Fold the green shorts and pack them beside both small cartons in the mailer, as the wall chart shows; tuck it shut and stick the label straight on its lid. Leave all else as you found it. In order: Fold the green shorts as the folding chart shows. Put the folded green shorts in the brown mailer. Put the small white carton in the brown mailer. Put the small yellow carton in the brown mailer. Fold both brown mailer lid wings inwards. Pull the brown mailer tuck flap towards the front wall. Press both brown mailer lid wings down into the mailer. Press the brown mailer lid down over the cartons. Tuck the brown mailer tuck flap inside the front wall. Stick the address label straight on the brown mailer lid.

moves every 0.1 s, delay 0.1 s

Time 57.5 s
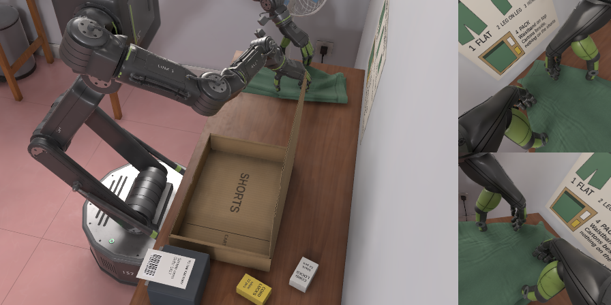C547 R549755564502599510597496523063t515508624i521585625m504586625r487586622l473589609e485698487 L554754596500599489414505551064t515493625i521414625m504414625r487414622l472412609e475688658

R499505499 L499505499
R499504499 L499504499
R499503499 L499503499
L499502499
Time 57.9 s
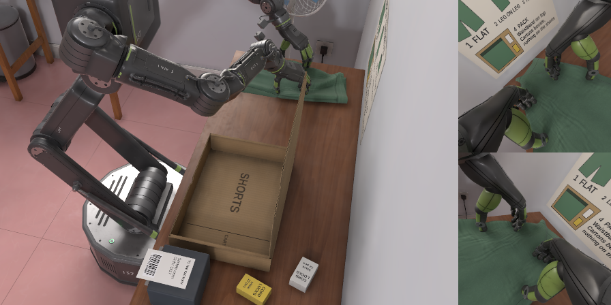C547 R549757565502599510597496523063t515508624i521585625m504586625r487586622l473589609e484699488 L554757596500599489414505551064t515493625i521414625m504414625r487414622l472412609e475690657

hold
Lt500499500
Rt501499501
Rm501500501
L498501499500500500500
R499502499500500501500i500498500m500499500r500499500l500501500 L498502499500500501500t500498500i500501500m500501500r500501500
Rt500503500i500497500r500493500l500493500 L499502499501500502500t500495500i500503500r500506500l501506500
